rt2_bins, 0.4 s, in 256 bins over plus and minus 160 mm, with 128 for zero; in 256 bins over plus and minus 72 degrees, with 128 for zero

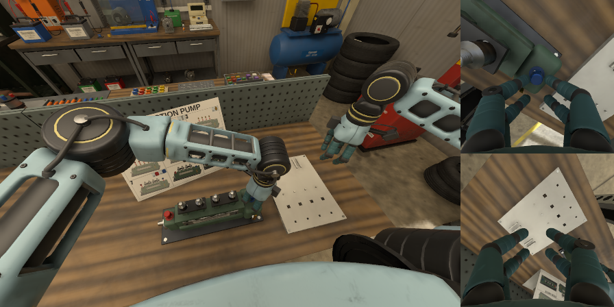R 344 -383 226, 0 0 -100, -79 61 0, 26, tips 19 -21 131, 19 21 131, -19 21 131, -19 -21 131. L 297 -145 118, 0 1 -100, 60 -80 0, 20, tips 18 18 131, 19 -18 132, -19 -19 131, -19 19 131. Base. Head -13 52. Camera 127 -20 597, 60 -13 -78, -22 -98 0

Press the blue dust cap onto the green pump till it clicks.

0 128 128 128 128 128 128 197 128 128 128 128 128 128 128 128 128 128 128 128 128 128 128 128 128 128 253 128 127 128 128 129 127 128 128 127 128 127 128 128 128 128 128 128
